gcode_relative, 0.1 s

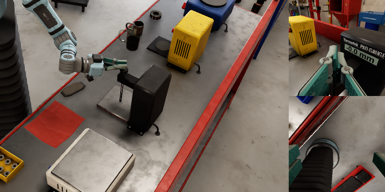R 551 -213 227, 0 0 -100, 0 -100 0, 120. L 331 569 256, -3 98 -17, 100 3 1, 0. Camera 1367 249 1259, -63 27 -73, 26 96 13

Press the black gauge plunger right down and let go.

T2 G91 G1 X0.0 Y0.0 Z0.0 A0.0 B0.0 C0.0 S0.3
